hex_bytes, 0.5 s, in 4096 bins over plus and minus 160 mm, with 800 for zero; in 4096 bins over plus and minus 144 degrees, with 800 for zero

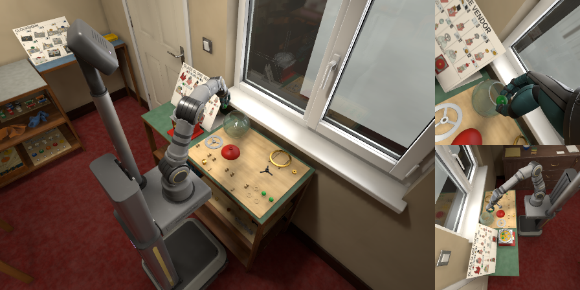R 41 843 1071, 0 100 -5, 52 4 85, 17, tips 12 22 104, 20 51 105, 5 51 105. Base. Camera 1920, 0 74 68, 100 0 0

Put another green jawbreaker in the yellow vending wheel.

E5C7CE5967FE7B1860F8B800800800800800800800800800800800800
